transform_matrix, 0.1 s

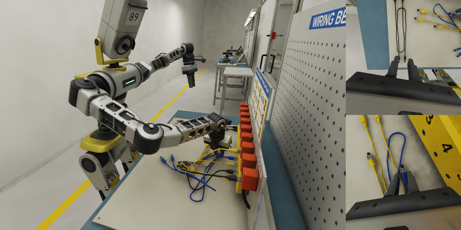R 535 28 29, 13 41 -90, 96 -29 0, 21. L 331 340 261, 19 -4 -98, -21 -98 0, 24. Base. Camera 553 -764 530, -27 88 -38, 95 30 0
right matrix: 0.259 0.958 0.126 0.535 0.867 -0.288 0.407 0.028 0.426 0.004 -0.905 0.029; gripper: 0.021
left matrix: 0.958 -0.215 0.188 0.331 -0.210 -0.977 -0.042 0.340 0.193 0.001 -0.981 0.261; gripper: 0.024
base: 0.000 0.000 0.000

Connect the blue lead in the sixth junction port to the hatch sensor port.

right matrix: 0.258 0.958 0.127 0.536 0.867 -0.287 0.407 0.028 0.427 0.005 -0.904 0.019
left matrix: 0.958 -0.215 0.188 0.331 -0.211 -0.977 -0.042 0.340 0.193 0.000 -0.981 0.261
